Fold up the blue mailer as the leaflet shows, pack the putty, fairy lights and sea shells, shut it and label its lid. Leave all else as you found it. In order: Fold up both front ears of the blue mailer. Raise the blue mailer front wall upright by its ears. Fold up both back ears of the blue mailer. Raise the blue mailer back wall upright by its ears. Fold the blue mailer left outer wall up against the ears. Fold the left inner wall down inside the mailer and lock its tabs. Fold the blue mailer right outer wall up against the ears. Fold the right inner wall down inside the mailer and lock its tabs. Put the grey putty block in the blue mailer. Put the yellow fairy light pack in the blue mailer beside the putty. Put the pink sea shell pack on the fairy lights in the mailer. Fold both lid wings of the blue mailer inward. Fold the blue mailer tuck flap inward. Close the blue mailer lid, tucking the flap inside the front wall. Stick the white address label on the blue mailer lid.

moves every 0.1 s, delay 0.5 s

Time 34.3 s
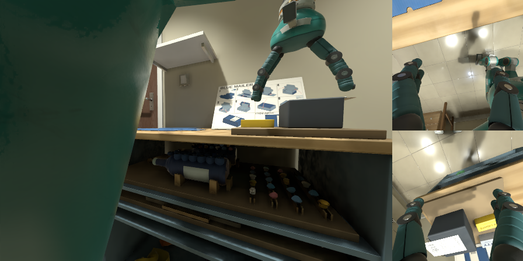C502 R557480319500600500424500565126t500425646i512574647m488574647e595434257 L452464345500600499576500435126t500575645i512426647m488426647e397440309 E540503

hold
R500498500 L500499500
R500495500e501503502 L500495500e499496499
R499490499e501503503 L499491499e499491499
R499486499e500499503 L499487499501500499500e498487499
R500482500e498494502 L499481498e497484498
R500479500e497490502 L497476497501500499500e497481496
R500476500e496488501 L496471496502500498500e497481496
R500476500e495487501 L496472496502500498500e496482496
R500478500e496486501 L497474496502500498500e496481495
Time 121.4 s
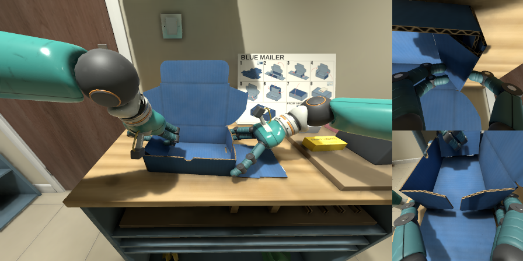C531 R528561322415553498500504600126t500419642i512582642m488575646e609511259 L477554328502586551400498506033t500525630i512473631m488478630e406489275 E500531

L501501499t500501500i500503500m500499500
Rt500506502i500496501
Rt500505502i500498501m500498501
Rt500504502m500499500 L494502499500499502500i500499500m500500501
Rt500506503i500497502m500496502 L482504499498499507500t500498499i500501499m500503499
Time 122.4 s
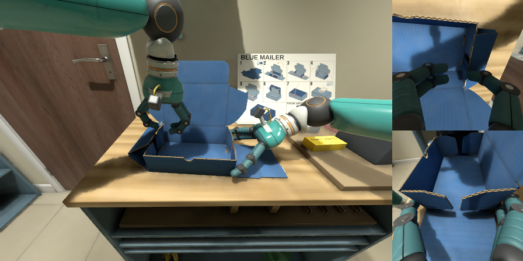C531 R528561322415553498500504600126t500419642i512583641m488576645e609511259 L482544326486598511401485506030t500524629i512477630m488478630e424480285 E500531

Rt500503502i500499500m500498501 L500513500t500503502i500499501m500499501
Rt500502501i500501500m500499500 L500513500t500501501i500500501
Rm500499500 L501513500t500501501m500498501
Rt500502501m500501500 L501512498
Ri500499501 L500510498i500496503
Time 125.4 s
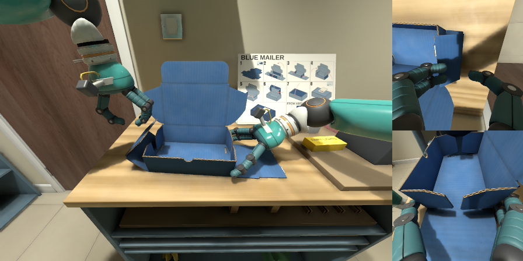C531 R528561322415553498500504600126t500419642i512583641m488576645e609511259 L462540326517598505402517508036t500527629i512474631m488474631e397480272 E500531

L498518499499502474500
Rt500506503i500495503m500495502 L507523498499502477500
L517528498499501482500
Rt500505502i500496502m500496501 L524521498499501490500
Ri500497501m500498501 L525508498
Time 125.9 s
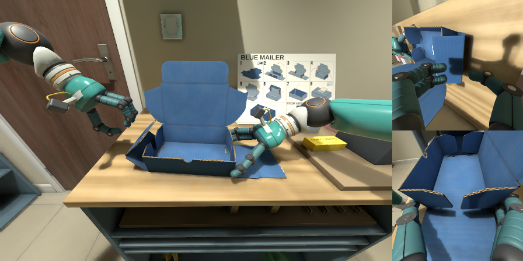C531 R529561322415553498500504600126t500419643i512582642m488576645e609511259 L457544326564577500423563510036t500527629i512474631m488474631e387491259 E500531

Ri500498501 L523495498500500502500
Ri500497501m500497501 L522489498500499504500e497491504
Rt500506503i500495502m500495502 L522487499501499506500
L522489499501500506500
R497500499500502500500m500494502 L515494499500500504500
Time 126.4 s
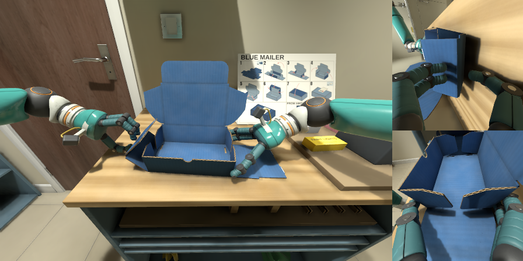C531 R528561322415553498500504600126t500419643i512583642m488575646e609511259 L463554325587548497452587509036t500527629i512474631m488474631e395509256 E500531

R494499499500504500500t500507503
R492498499500504500500 L501500499
R492498500500505500500m500497501
R494498501t500507503i500498501m500498501
Ri500499501m500499501 Lt500498501
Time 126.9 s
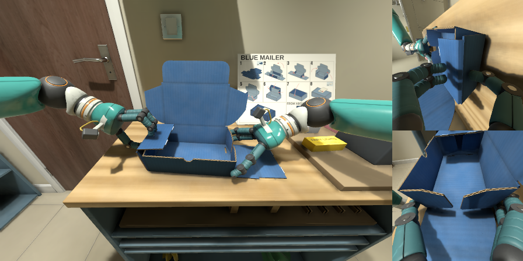C531 R529561322415553498500504600126t500419643i512582642m488576646e609511259 L475550324584555498446583510036t500527629i512474631m488474631e395505259 E500531

Ri500500501
hold
Rt500509504i500496502m500497501 Lt500497501
Rt500511505i500493503m500494502 L503500499t500499500i500505500m500505500
R497499501t500520508i500486506m500487504 L501501499500501499500
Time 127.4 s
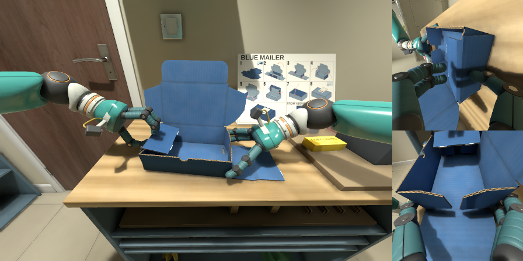C531 R526561322416553503506504600126t500417641i512581642m488574646e610511257 L476549325583556498444582510038t500528629i512474631m488474631e395505259 E500531

Rt500531509i500479507m500479505 L500502500500502499500i500505500m500505500
R498500501t500533510i500479507m500478506 L498503500t500498499i500501499m500501499
R499499501t500533509i500482506m500475506 L499503500500502501500t500496499i500501499m500501499
Rt500526507i500490504m500481505 L500504500503500509500t500495499i500502499m500502499
Rt500520506i500495502m500484505 L501505501507498518500
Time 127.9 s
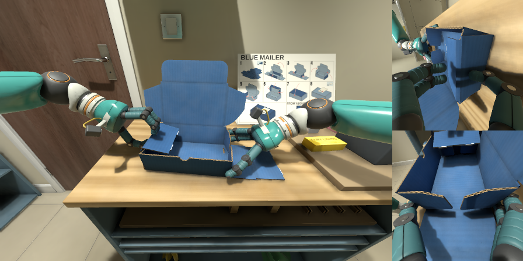C531 R526561322415553503506504600126t500418641i512582642m488575646e610511257 L476549325582556498444582510036t500528629i512474631m488475631e395505259 E500531

Rt500515505i500498501m500487504 L501506501509497521500t500496500
Rt500510503i500500501m500489503 L501506501509497521500i500502500m500502500
Rt500507502i500502499m500491503 L501507501511496520500
Rt500505502i500503499m500492503 L501506502513495518500t500498500i500503500m500502500
Ri500501500m500489504 L501505502515494517500t500498500
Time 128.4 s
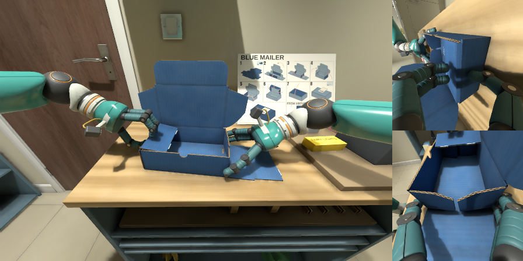C531 R526561322415553503506504600126t500425645i512573646m488573647e610511257 L475551325579561498440579513030t500526628i512479630m488479630e395503260 E500531

Rt500508503i500497501m500487504 L502505502516494517500t500498500i500503500m500502500
Rt500511504i500493503m500486505 L502505502516494516500t500497500i500503500
Rt500512504 L502505503517493514500t500496499i500504499m500503499
Rm500486504 L502506504518492512500
Rt500513504m500485504 L501506504519492511500t500498500i500502500m500501500
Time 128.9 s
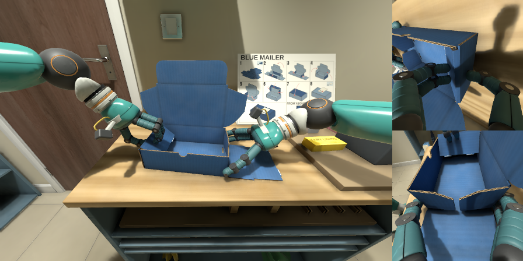C531 R526561322415553503507504600126t500424645i512578644m488574646e610511257 L475555326551584517414548520024t500522628i512480630m488482630e393494264 E500531

Rt500512504 L501506504520492510500t500500501i500500501
Ri500496501 L502506504518492509500m500499501
Rt500511504i500497501m500487504 L501504502511495506500m500499501
L500502501
R499500500t500508504i500499501m500489504 Lt500499500m500499501
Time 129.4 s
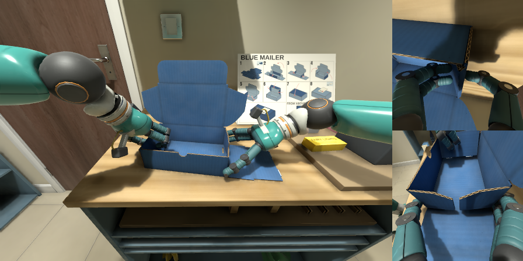C531 R526561322415553504508504600126t500424645i512577645m488573647e610511257 L475558328523585548403516518019t500520628i512483629m488485629e396496265 E500531

Rt500506503i500501500m500492503 Lm500499500
Rt500505502i500502499m500495502 Li500499500
R499500500500498500500t500508503i500498501m500489504 L500501502m500499500
R499500500500497500500t500513504i500494503m500485505
R499500500500496500500t500514504i500491504m500483505 L500500503t500499500
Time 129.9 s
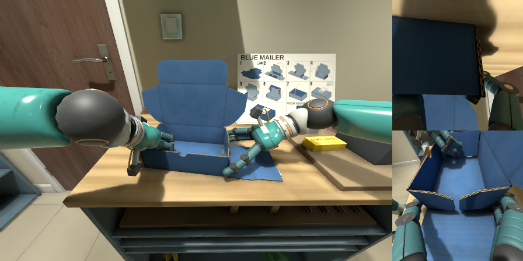C531 R526561322415553504508504600126t500424645i512576645m488573647e610511257 L475559329507572569400500510021t500521629i512483631m488484630e401505264 E500531

R499500500501495500500m500483505 L500500503i500501500
R499500500501496500500 L501500503t500499500
R499500501500497500500t500510502i500494502m500496500
Rt500503500i500498501m500503498
Rt500499499i500501500m500505497 L500501501
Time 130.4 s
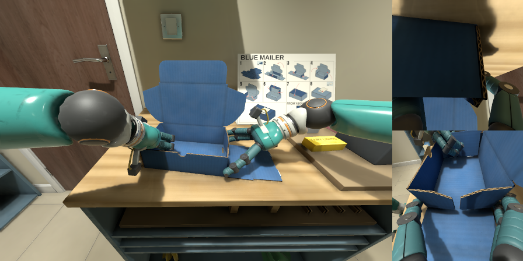C531 R526561322415553503506505600126t500424645i512579644m488574647e610511258 L475559330507572569400500510022t500521629i512481631m488483630e402505264 E500531

Rt500492498i500502500m500508498
Rt500488497i500503499m500511497
hold
Rt500494498
hold
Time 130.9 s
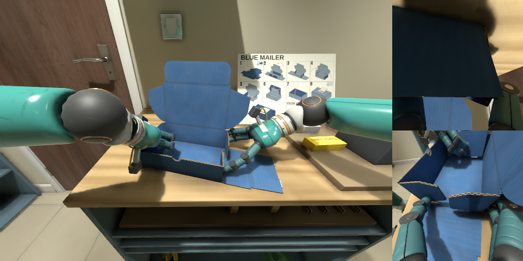C531 R526561322415553497500504600109t500439649i512569648m488561650e608511259 L475559331507572569400500510023t500523630i512481631m488483630e402505265 E500531

hold
hold
Rt500499500i500501500
R501500499500501500500t500491496i500509496m500509496
R501499497501503500500t500483490i500517490m500517490
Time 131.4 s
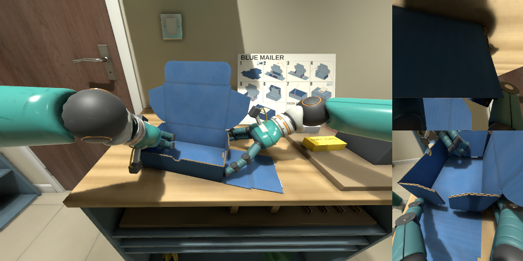C531 R526561322415553497500504600126t500427646i512572647m488572647e608511260 L475559331507572569400500510023t500522630i512481631m488483630e402505265 E500531

R502499497501504500500t500475482i500525484m500525484
R502500497501504500500t500478483i500523485m500523485
R501500497501503500500t500487488
R501499497501503500500m500507495
R502499497501504500500
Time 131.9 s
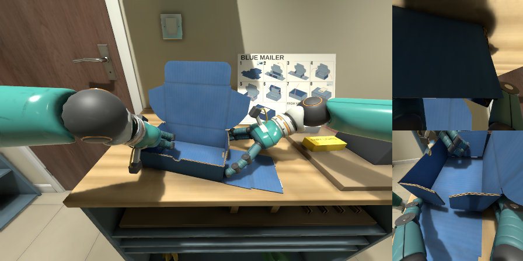C531 R526561322415553499501504600126t500422644i512577645m488577645e608511259 L475559331507572569400500510023t500522630i512481631m488483630e402505265 E500531

R501500497501504500500
R501499497502504500500
R501499497501504500500
R502500497501504500500
R501500497501503500500e507496496
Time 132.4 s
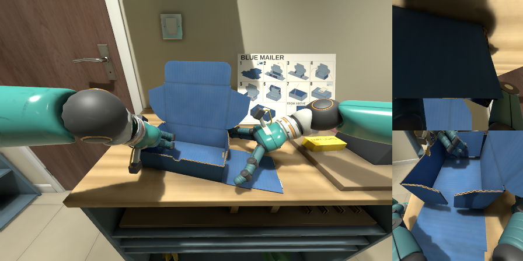C531 R527560320416553506508502600126t500399626i512602629m488602629e612511255 L475559331507572569400500510023t500522630i512481631m488483630e402505265 E500531

R501500497501503500500
R501499497501504500500
R502499497501504500500
R502499497501504500500
R501500497501503500500
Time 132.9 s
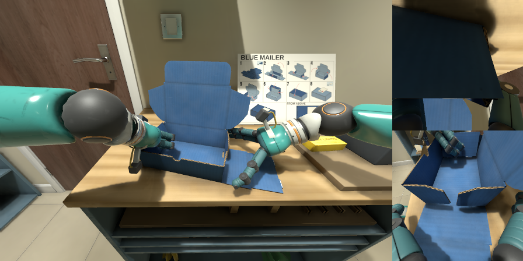C531 R527560319416553513515499599126t500399626i512602629m488602629e616511251 L475559331507572569400500510023t500522630i512481631m488483630e402505265 E500531

R500500497501503500500
R496501499501502499500
R490502501501501499500
R487502503
R487502503501500500500
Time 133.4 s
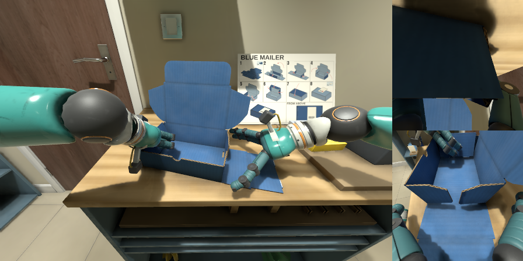C531 R528559317418553520522498597126t500399626i512602629m488602629e619509249 L475559331507572569400500510023t500522630i512481631m488483630e402505265 E500531

R488502503
R489502503
R493501502
hold
hold
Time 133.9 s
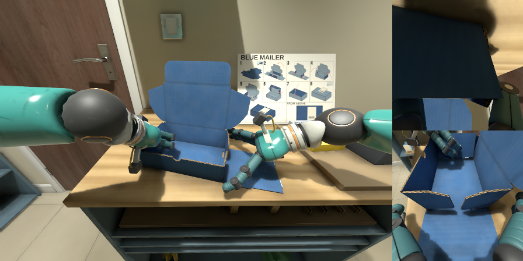C531 R524560318419553523525495597126t500399626i512602629m488602629e619509250 L475559331507572569400500510023t500522630i512481631m488483630e402505265 E500531

hold
Rt500508508i500490506m500490506
R501500500499500500500t500511510i500486508m500487508
R501499500498500500500t500511510i500501499m500487509
R500499500498500501500t500513510m500488508
Rt500513509m500488509 L500500500
R500500500499500500500t500501500m500486508
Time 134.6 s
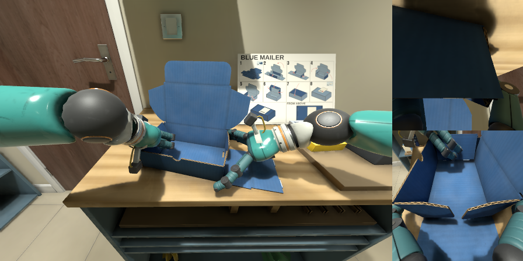C531 R520561318419553524525495597126t500399626i512602629m488602629e616510252 L475559331507572569400500510023t500522630i512481631m488483630e402505265 E500531

R500499501498500500500t500506503i500498502m500497502
Rt500506503i500496503m500497501
R499499500498500501500t500509504m500499499
R500499501498500501500t500506503m500498500
R500499501498501501500t500504502m500497501
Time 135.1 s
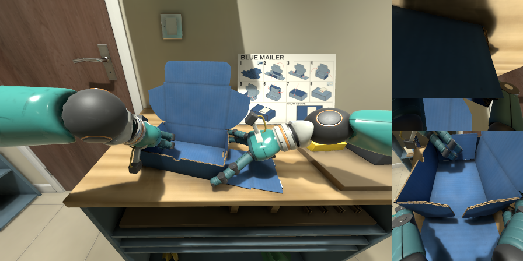C531 R520561318418553522525498597126t500413639i512601630m488585640e616511252 L475559331507572569400500510023t500522630i512481631m488483630e402505265 E500531

R500499501498501500500t500502501m500496502
R500499501498501500500
R500499502498500501500
R500500501498500501500m500496502
R499500500498501500500
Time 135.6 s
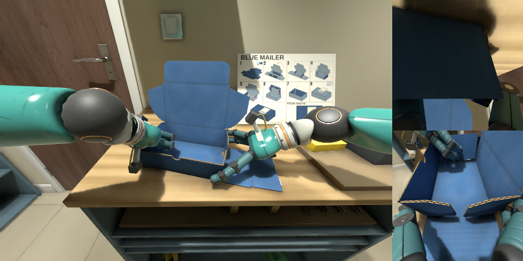C531 R521560318418553520524501597126t500418641i512598632m488583641e616510252 L475559331507572569400500510024t500523630i512481631m488483630e402505265 E500531

hold
R500500501
R500501501t500502501
Rm500496502
R499501500
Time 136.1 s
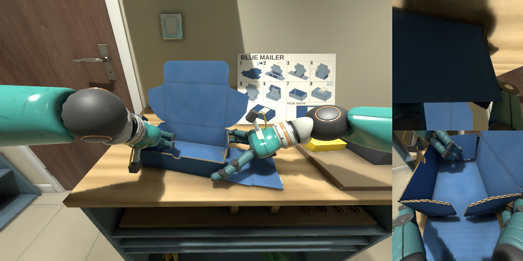C531 R521560318417553518524504597126t500418641i512598632m488583641e615511252 L475559331507572569400500510024t500523630i512481631m488483630e402505265 E500531

R499501500500500500500
hold
hold
R500500501
R501500501
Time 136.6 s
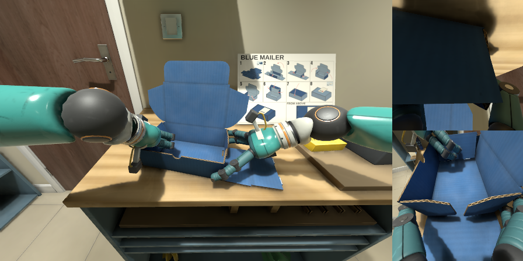C531 R521560318417553519525504597126t500418641i512598632m488583641e615510253 L475559331507572569400500510024t500523630i512481631m488483630e402505265 E500531

hold
R502500500
R503499500
R503499501500499500500m500496502
Rt500503502i500499501m500495502
R501500500t500504502i500498501m500495502
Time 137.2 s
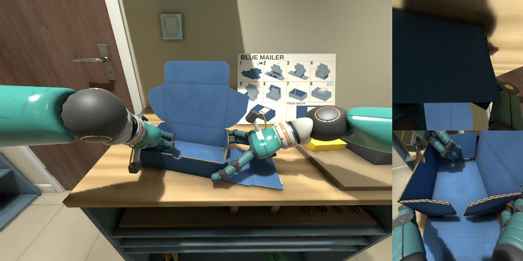C531 R521560318417553519524504597126t500418641i512598632m488582641e615511252 L475559331507572569400500510024t500523630i512481631m488483630e402505265 E500531

R501500500499500500500m500495502
Rt500505503i500498502m500494503
Rt500505503i500498502m500494503
Rt500506503m500493503
Rt500508503i500497502m500491504
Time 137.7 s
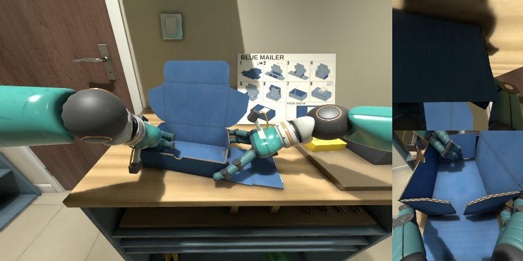C531 R522560319417553518523504597126t500419641i512597633m488581642e616511252 L475559331507572569400500510023t500522630i512481631m488483630e402505265 E500531

Rt500508503i500496502m500491504
R499501500t500508503m500490504
Rt500507503i500497502m500489504
R499500500t500511505i500493503m500485506
Rt500511505m500485506
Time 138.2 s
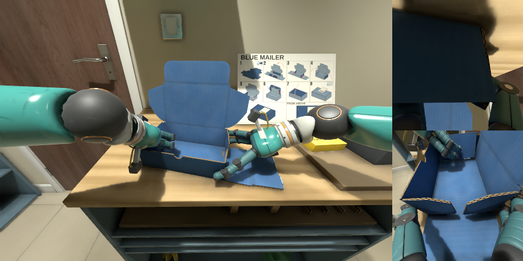C531 R522560319417553517523504597126t500421642i512594635m488580642e616510252 L475559331507572569400500510023t500522630i512481631m488483630e402505265 E500531

Rt500512505i500493503m500484506
R499499500t500514505i500495502m500482506
Rt500515505i500495502m500480507
Rt500515505m500479507
Rt500515504i500495502
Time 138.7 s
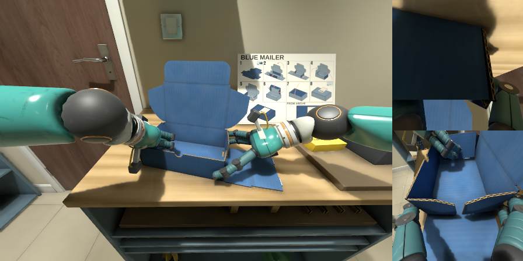C531 R522560319417553517523505597126t500425644i512588638m488578644e616511252 L475559331507572569400500510023t500522630i512481631m488483630e402505265 E500531

Rt500516505i500494503m500478507
R500500501t500517505i500494502m500476507
R502500503500498500500t500520505i500490504m500469507 L502500498500499500500
R504501505500495500500t500523504i500489505m500473507 L503500497500497500500
R505500507500493500500t500517503i500495503m500478506 L504501497500496500500
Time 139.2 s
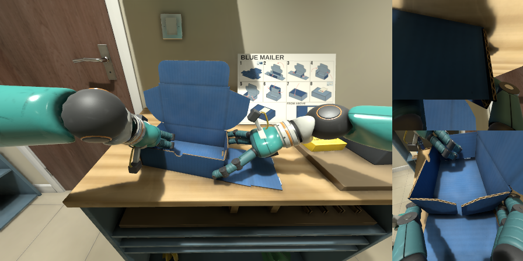C531 R522560318417553517523504597126t500427646i512581641m488577645e616510252 L475559331507572569400500510024t500523630i512481631m488483630e402505265 E500531

R506500506500492500500t500511502i500499501m500482505 L504500497500497500500
R506500506500492500500t500507502i500501500m500485505 L503500497500497500500
R506500506499492500500t500505502i500501500m500487505 L503500497500496500500
R505500506499491499500t500508503i500497502m500481506 L502500497500496500500
R506500506500491499500t500514504i500491504m500477507 L502500497500497500500
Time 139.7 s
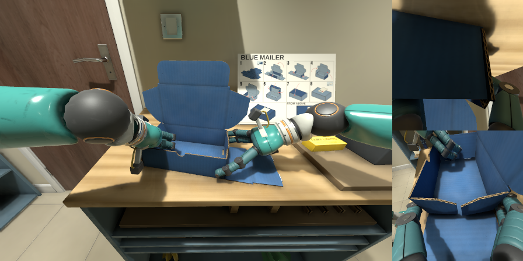C531 R524560320416553513518504598126t500429646i512577643m488577645e615511253 L475559330505572569400500507024t500523630i512481631m488483630e403505265 E500531

R504500504500494500500t500515504i500490504m500476507 L502500498500498500500
Rm500478506
Rt500513503i500495502m500482505
Rt500510503i500499501m500486505 L499501500
Rt500507502i500502499m500489503
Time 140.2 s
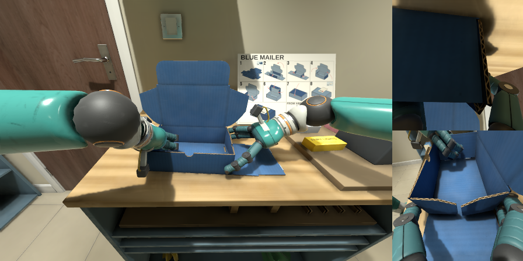C531 R527560323415553500503505600126t500427645i512579643m488577645e609511258 L477559329501572569400500501022t500521630i512481631m488483630e406508265 E500531

Rt500506502i500504498m500490503
R501500500t500508503i500499500m500486505 Li500499500m500497500
Rt500512503i500494502m500484505
R501500500t500510503i500498501m500485505 L500500500
Rt500514504i500496502m500480506
Rt500512503i500498501m500484505 Li500500499
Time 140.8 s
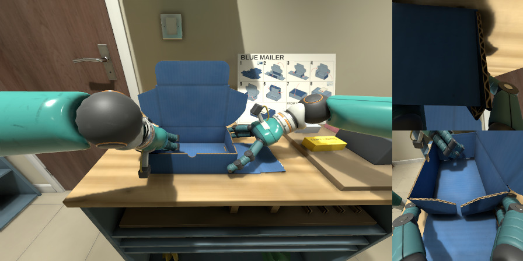C531 R528560324415553498500505600126t500427645i512578643m488576645e607511260 L477559328500572569400500499022t500521630i512481631m488483630e407508266 E500531

Rt500509503i500499501m500486505
Rt500505502m500492503
Rt500501500i500499500m500498500 Li500501499
Rt500499500i500501499m500501500
Rt500499500m500502500 Li500502500
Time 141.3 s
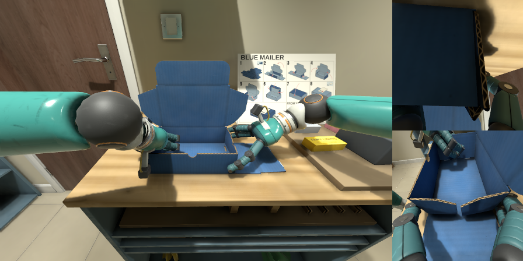C531 R528560324415553497500505600126t500427645i512578643m488576645e607510260 L477559328500572569400500499024t500521629i512480631m488480630e407508266 E500531

hold
Rt500501501i500499500 Li500503500
Rm500498501
Rt500503502i500498501
Ri500503499m500494503
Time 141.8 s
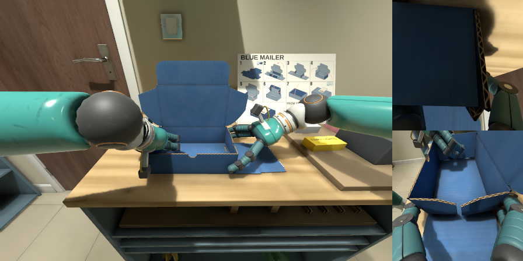C531 R528560324415553497500505600126t500425644i512580642m488578644e608510260 L477559328500572569400500499024t500521629i512479630m488480630e407508266 E500531

Rt500510504i500499501m500489504 Lt500495500i500501500m500505500
Rt500517506i500492504m500483506 L499501500500501499500
Rt500521507i500486506m500481507 L498501500501502499500t500501500
Rt500517505m500482506 L499501500501502498500t500502500m500505500
Ri500493503m500482506 L499502500500502498500i500500499m500505500
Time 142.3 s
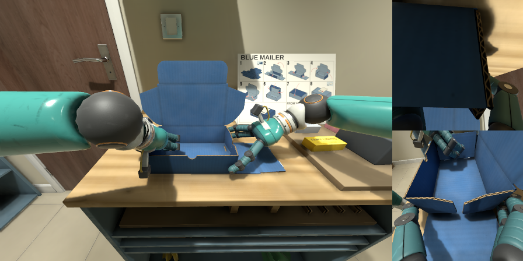C531 R528560324415553497500505600126t500422644i512582640m488580644e607510260 L477559328500572569400500499024t500521629i512480631m488480630e407508266 E500531

Rt500515504i500494503m500481506 L498502500500502498500m500505500
Rt500510503i500498502m500485505 L497501500501502498500t500497499i500503499m500502499
Rt500506502i500500501m500487504 L497502500501502498500t500491495i500507497m500505496
Rt500504501i500501500m500489504 Lt500486492i500511495m500510493
Rt500503501i500502499m500490503 L498501500500502498500t500487492i500511494m500511493
